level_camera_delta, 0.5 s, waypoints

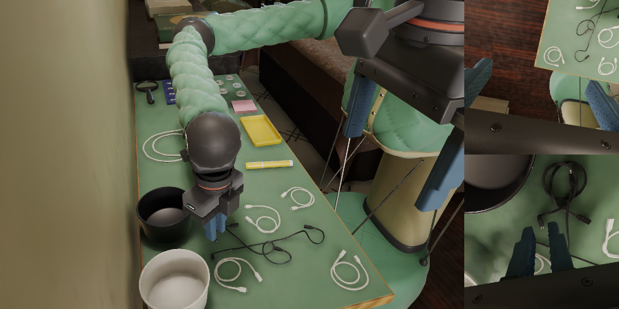R -25 481 408, 0 100 0, 63 0 78, 16. L 160 191 258, 0 100 0, -26 0 97, 110. Camera 514, 1 59 81, 100 -1 0

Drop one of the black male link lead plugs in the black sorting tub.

R500514499 L500500500500500500500
